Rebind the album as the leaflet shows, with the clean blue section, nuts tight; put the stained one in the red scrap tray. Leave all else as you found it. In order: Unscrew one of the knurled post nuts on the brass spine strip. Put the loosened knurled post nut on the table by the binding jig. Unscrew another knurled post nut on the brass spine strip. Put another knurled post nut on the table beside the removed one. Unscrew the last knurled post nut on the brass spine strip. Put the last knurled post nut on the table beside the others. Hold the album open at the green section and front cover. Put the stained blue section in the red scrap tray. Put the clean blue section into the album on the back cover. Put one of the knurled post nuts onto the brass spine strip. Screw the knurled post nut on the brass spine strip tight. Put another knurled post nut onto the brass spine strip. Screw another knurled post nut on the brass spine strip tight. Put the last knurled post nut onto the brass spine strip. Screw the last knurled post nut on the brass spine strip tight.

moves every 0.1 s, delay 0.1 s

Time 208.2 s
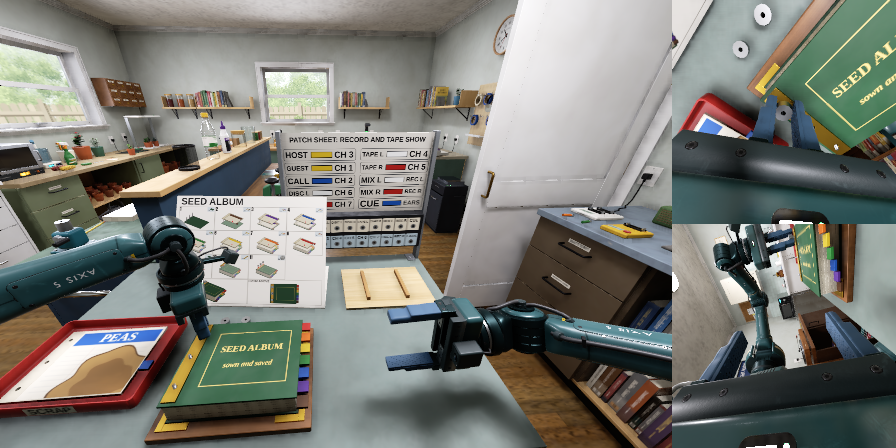C525 R518583315401507491507600500096e625552271 L429601334500600500553500415019e380551278

hold
L500500500500500500510
L500500500500500500507
hold
hold
hold
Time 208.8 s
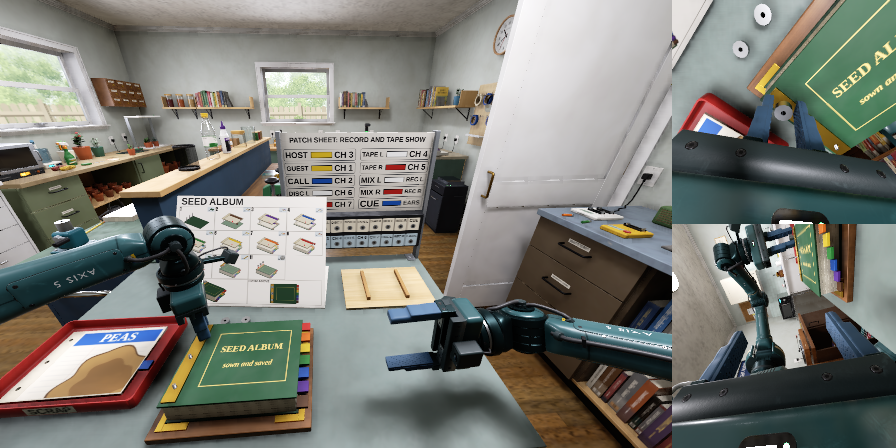C525 R518583315401507491507600500096e625552271 L429601334500600500553500415026e380551278

hold
L499500500
L499500500499500500500
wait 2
L500500500500501500489
L500500500500506500500
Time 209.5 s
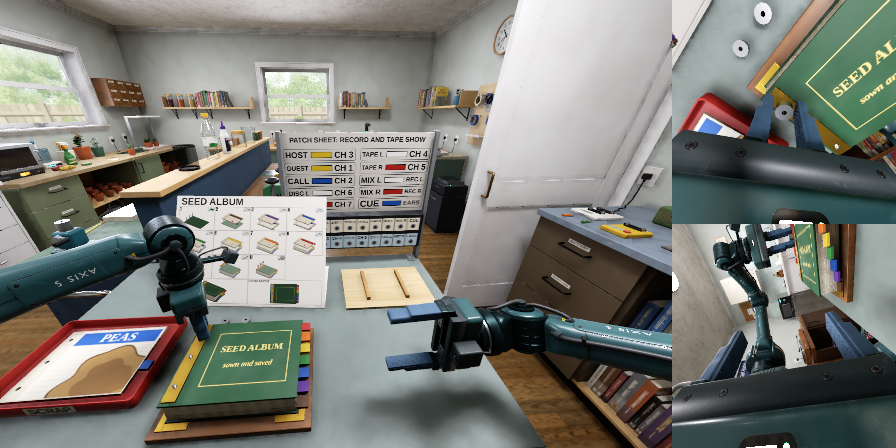C525 R518583315401507491507600500096e625552271 L429601334500600499553499415023e380551278

L500500500501526500500
L500500500501547500500
L500500500501558500500
L500500501501561500500
L500500501501561500500
